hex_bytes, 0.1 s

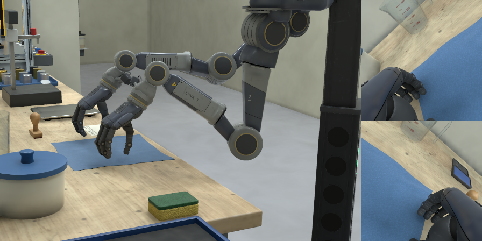R -263 468 1737, 1 100 0, -92 1 -40, 42, tips 15 18 125, 21 75 125, 4 76 125, -12 76 122, -27 77 109. L -169 466 1523, 1 100 1, 92 -1 40, 43, tips 15 -18 124, 21 -75 125, 4 -75 125, -13 -76 121, -27 -78 109. Camera 1401, 0 24 97, 100 -1 0

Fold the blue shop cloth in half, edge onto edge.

8037DA83E8047FF7E590180080080080080080080080080080080080080080080080582C84A7FE7E57E28F1800800800800800800800800800800800800800800800
